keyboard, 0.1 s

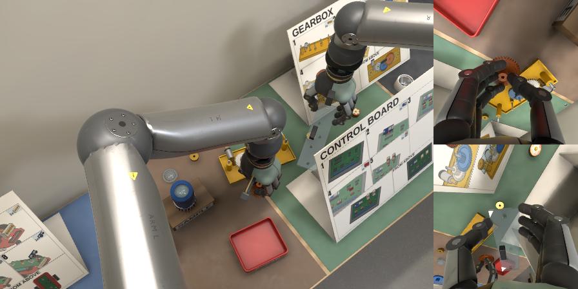R 245 823 518, 3 100 -2, 91 -4 -40, 42, tips 0 -31 145, 23 29 146, 0 29 146, -23 29 146. L 63 887 349, 1 100 0, -87 0 50, 12, tips 0 11 145, 23 -8 146, 0 -19 147, -23 -7 145. Base. Camera 961, -4 89 46, 100 5 0

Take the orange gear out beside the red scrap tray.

R> x15 L> a1 f13 s5 x12 index 0 -1 0
